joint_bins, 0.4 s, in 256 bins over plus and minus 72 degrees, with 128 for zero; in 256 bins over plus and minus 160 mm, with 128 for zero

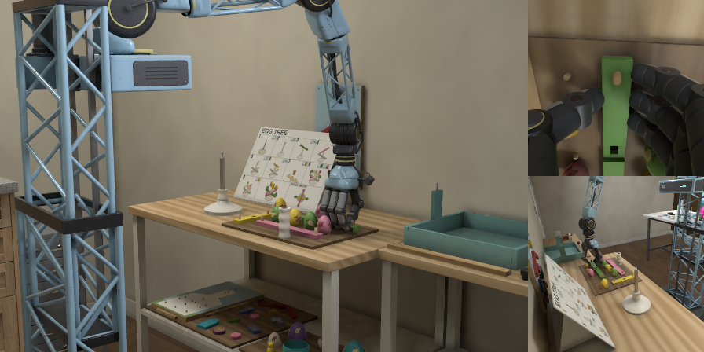R joints 14 77 18 84 -44 26 -155, 762 -13 39, 1 0 -100, -99 -11 -1, 25, tips 0 -25 175, 30 23 177, 0 23 178, -30 24 178. Torso joints 863. Camera -668 -1558 527, 58 80 -16, 81 -59 -1

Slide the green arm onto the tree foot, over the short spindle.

125 115 128 143 129 127 135 17 128 128 128 128 128 128 128 128 128 128 128 128 128
